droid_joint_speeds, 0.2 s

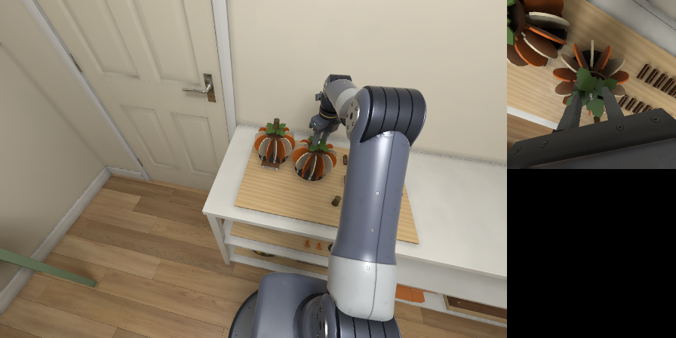R joints -5 55 53 -1 72 142, 653 53 1005, 1 -1 -100, 69 -72 1, 36. Torso joints 570. Base. Camera 15 170 1588, 60 14 -79, 22 -97 0

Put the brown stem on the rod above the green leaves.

[0.01, -0.13, 0.00, 0.00, 0.14, -0.17, 0.60, 0.000, 0.000, 0.000, 0.00]
